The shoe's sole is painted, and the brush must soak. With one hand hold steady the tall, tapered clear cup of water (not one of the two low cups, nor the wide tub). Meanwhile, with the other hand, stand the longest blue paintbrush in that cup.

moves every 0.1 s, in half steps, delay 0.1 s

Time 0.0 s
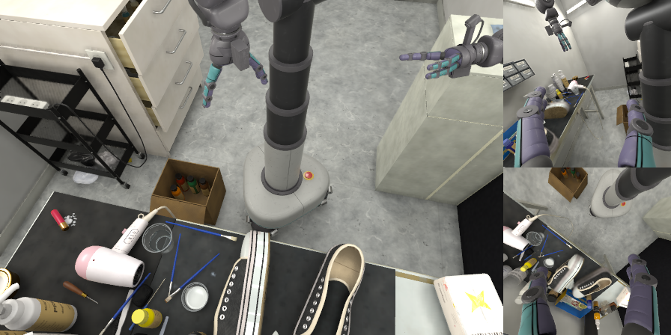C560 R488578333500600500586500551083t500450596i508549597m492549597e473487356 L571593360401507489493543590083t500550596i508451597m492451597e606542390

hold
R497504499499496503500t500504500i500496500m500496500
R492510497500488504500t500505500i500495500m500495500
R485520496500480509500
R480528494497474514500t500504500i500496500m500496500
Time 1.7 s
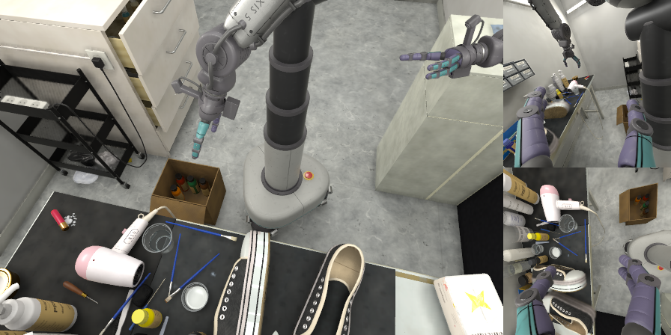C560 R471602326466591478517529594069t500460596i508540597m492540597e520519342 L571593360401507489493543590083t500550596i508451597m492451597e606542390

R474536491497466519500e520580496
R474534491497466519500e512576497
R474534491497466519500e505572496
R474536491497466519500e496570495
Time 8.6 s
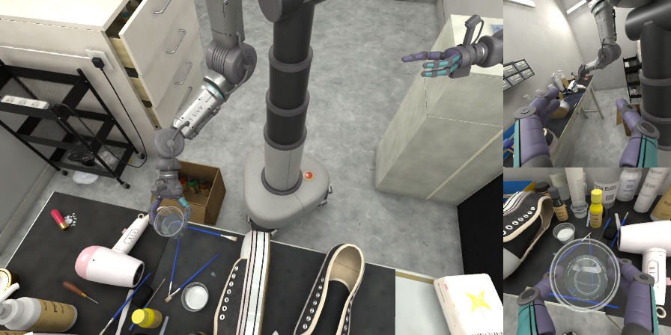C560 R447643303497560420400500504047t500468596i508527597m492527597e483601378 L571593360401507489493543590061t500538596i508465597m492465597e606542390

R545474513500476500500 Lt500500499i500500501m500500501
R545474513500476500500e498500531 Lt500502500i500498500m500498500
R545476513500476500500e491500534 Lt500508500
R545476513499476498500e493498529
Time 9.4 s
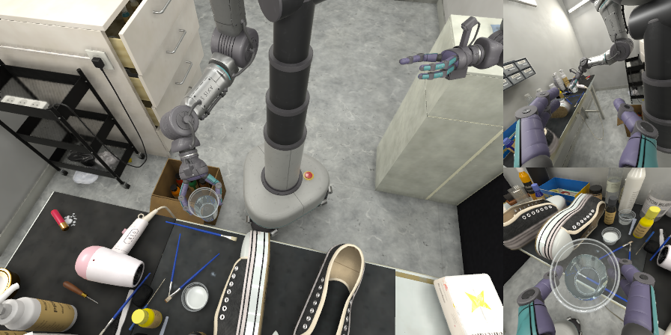C560 R468633309525560424405500469047t500468596i508527597m492527597e484600389 L569594359401506486490541591059t500536596i508465597m492465597e606542390

R545474513500478500500e494498520 L430530465513472505500
R545476513500478500500e484498522 L422534462516470506500
R545476513500476500500e487498516 L417536460518470505500
R545476513500476500500e496498511 L417536460518468505500
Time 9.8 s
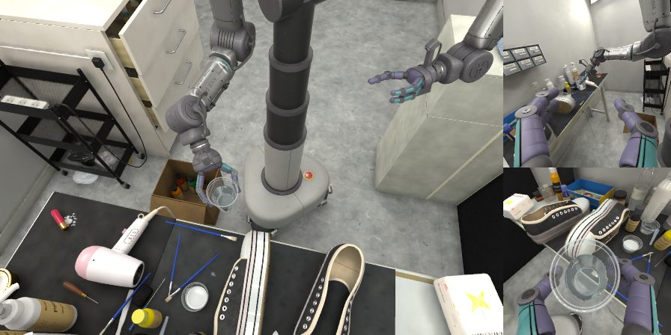C560 R478627312538560429412500453047t500468596i508527597m492527597e483600393 L554601351405505468471531591060t500536596i508465597m492465597e603547387

R545476513500476500500 L419536459518468505500
R545476513500478500500 L419536459518468505500
R545476513500478500500 L416534458516468506500e457554486
R542476512500478500500 L416534458516468506500e449556487
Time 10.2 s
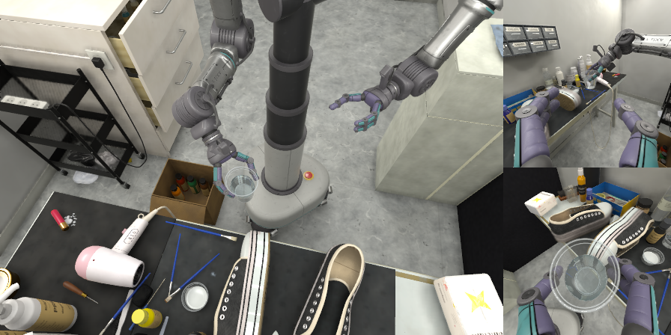C560 R488622315549560437421500439047t500468596i508527597m492527597e483599395 L537609342415507448449518584060t500536596i508465597m492465597e597558384

R540478511500478500500 L417536460518468505500e441558490
R537480510499482498500 L422534462517470504500
R532482508499484498500 L429530463515472504500
R527484508500486500500 L441524469511478504500
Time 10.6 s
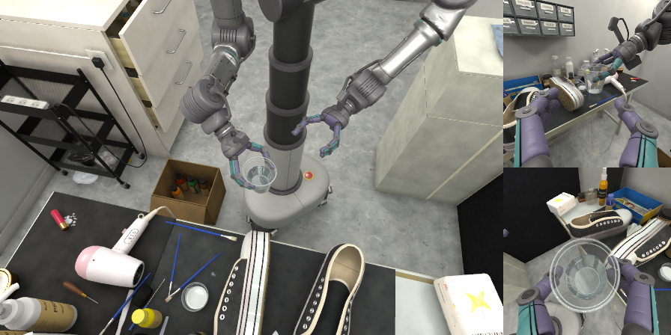C560 R497618317558560444431500428047t500468596i508527597m492527597e483599395 L520616333428511431431506573060t500536596i508465597m492465597e585569382

R520488506500488500500 L453520477508482503500
R515490504500492500500 L469514485507488501500
R512494503500494500500 L483508490504492500500
R507496501 L491502495
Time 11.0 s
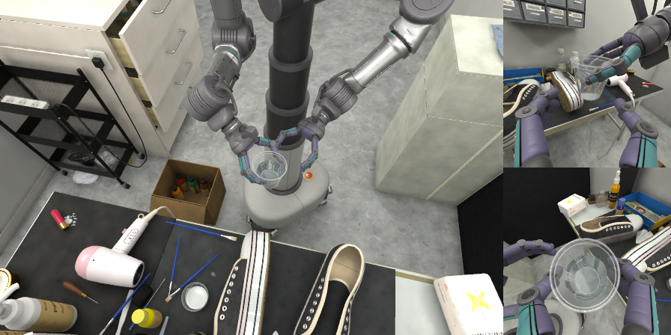C560 R501616318562560449437500423047t500468596i508527597m492527597e483599394 L511620328436514424423500564060t500536596i508465597m492465597e574576382

hold
hold
hold
L493502488
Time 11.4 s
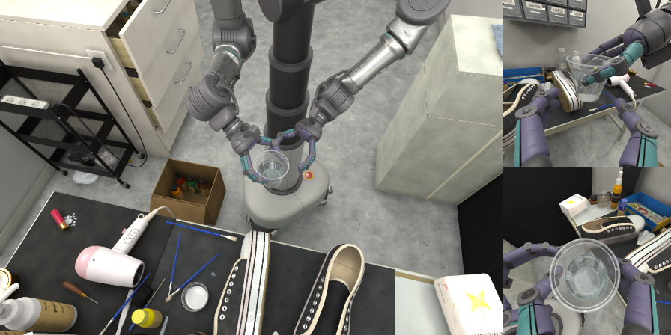C560 R502615318562560450437500422047t500468596i508527597m492527597e483599394 L510620328437515423423500563060t500536596i508465597m492465597e572577382

L483504477
L477504473
L478504475
L482504477
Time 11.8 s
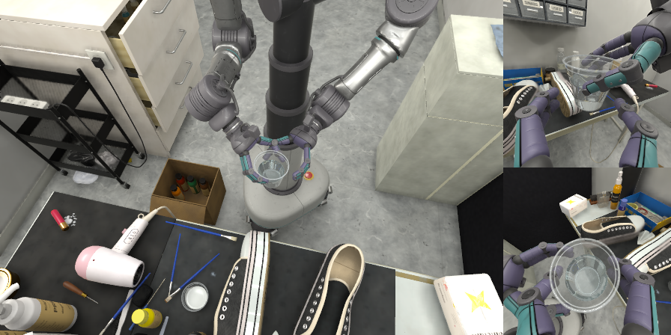C560 R502615318562560450437500422047t500468596i508527597m492527597e483599394 L507621324437514424423500563060t500536596i508465597m492465597e567577381

L486502482
L490502487
L492502491
L496500495
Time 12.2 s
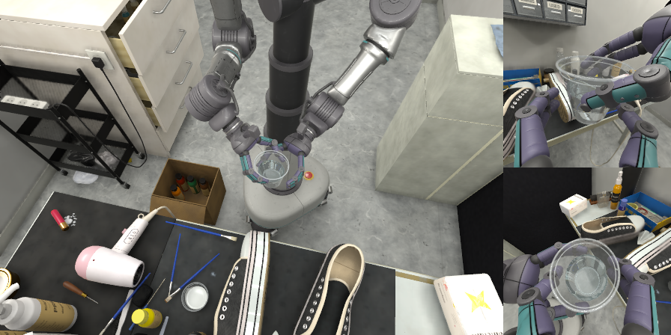C560 R502615318562560450437500422047t500468596i508527597m492527597e483599394 L504622320437515424423500564060t500536596i508465597m492465597e560578381

hold
hold
Lt500497500i500501500m500501500
Lt500494500i500504500m500504500
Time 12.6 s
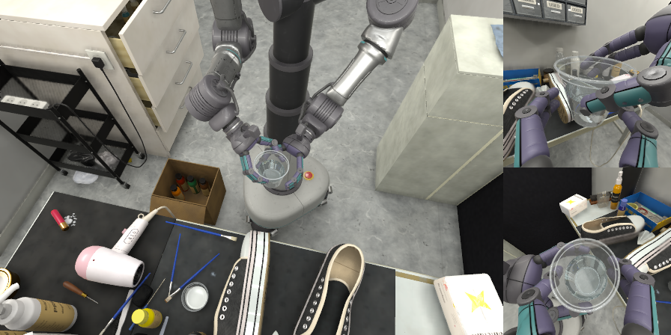C560 R502615318562560450437500422047t500468596i508527597m492527597e483599394 L503622319437515424423500563060t500536596i508465597m492465597e559578381

hold
Lt500497500i500504500m500504500
Li500504500m500504500
Lt500504500i500504500m500504500
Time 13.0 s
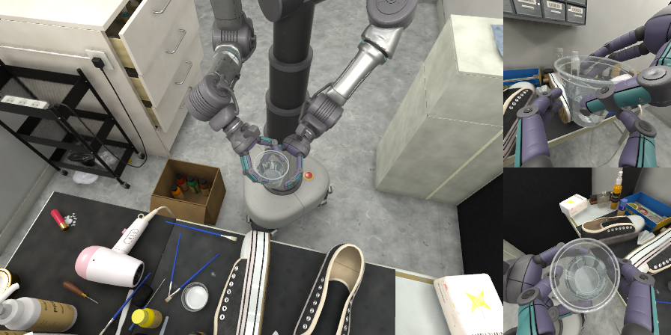C560 R502615318562560450437500422047t500468596i508527597m492527597e483599394 L503622319437515424423500563052t500531596i508468597m492468597e559578381

Li500504500m500504500
Li500504500m500504500
Li500504500m500504500
Li500505500m500505500
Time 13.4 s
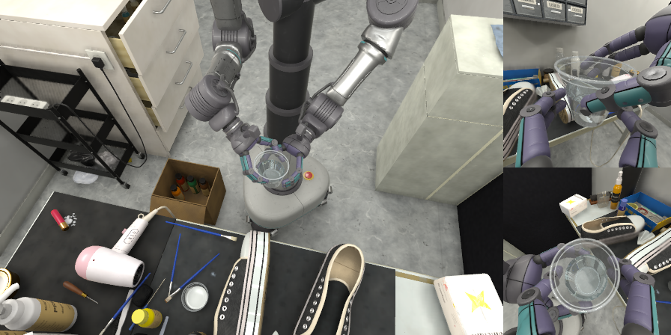C560 R502615318562560450437500422047t500468596i508527597m492527597e483599394 L503622319437515424423500563051t500535596i508473597m492473597e559578381

Li500505500m500505500
Li500505500m500505500
Li500501500m500505500
Lm500506500
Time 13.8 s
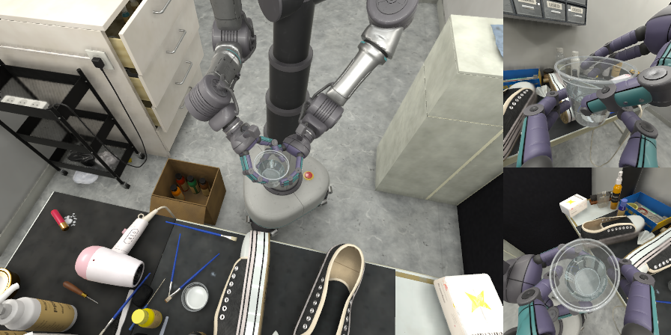C560 R502615318562560450437500422047t500468596i508527597m492527596e483599394 L503622319437515424423500563047t500535596i508476597m492477597e559578381

Lm500506500
Lt500498500m500501500
Lt500492500i500504499m500504499
Lt500489499i500507498m500505498
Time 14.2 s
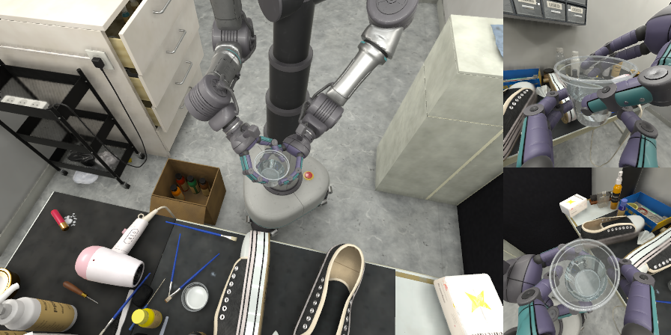C560 R502615318562560450437500422047t500468596i508527597m492526596e483599394 L503622319437515424423500563045t500535596i508476597m492481597e559578381

Lm500506498
Li500507499m500507498
Lm500508498
Ri500494500m500495500
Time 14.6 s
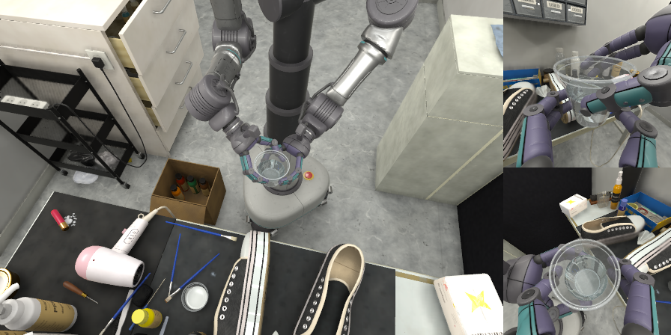C560 R502615318562560450437500422047t500468596i508527597m492526596e483599394 L503622319437515424423500563041t500532596i508477597m492481597e559578381

hold
hold
Rt500504501i500498501m500498501
Rt500497502i500505501m500506502
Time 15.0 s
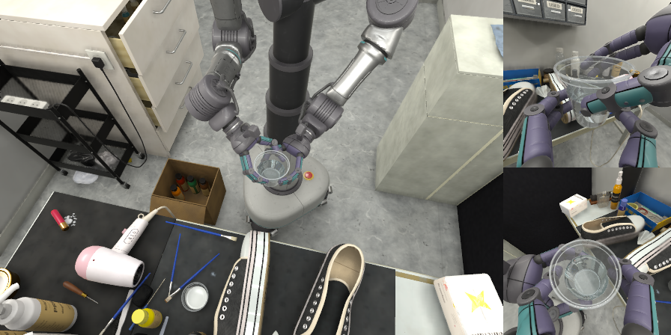C560 R502615318562560450437500422048t500468596i508527597m492527597e483599394 L503622319437515424423500563041t500531596i508478597m492481597e559578381

Rt500487501i500515501m500517501
Rt500484500i500517500m500519500
Rt500488499i500514499m500514499
Ri500510498m500509498
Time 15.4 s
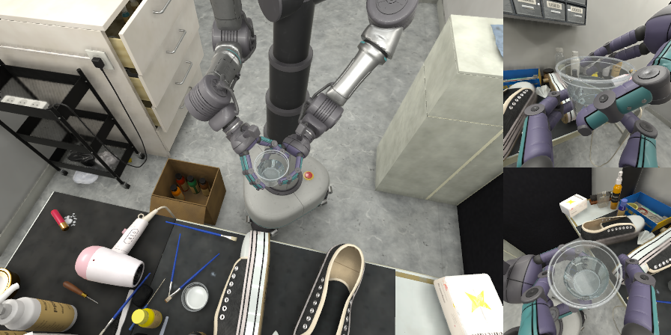C560 R502615318562560450437500422076t500454598i508541598m492543598e483599394 L503622319437515424423500564040t500531596i508478597m492482597e559578381

Rt500497499
Rt500498499i500504499
R499498503
R491490508
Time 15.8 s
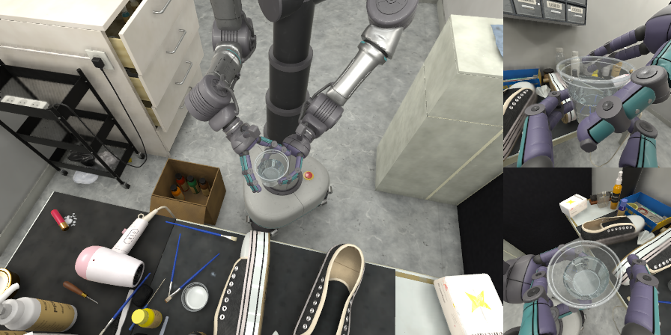C560 R502615318562560450437500422083t500450596i508549597m492549597e483599394 L503622319437515424423500563039t500531596i508479597m492482597e559578381

R479482518t500501500i500498500m500498500
R464474527502504499500t500505500i500494500m500495500
R451472532504508498500t500508499i500491499m500492499 Lm500505499
R446492526507518497500t500511495i500490495m500490495
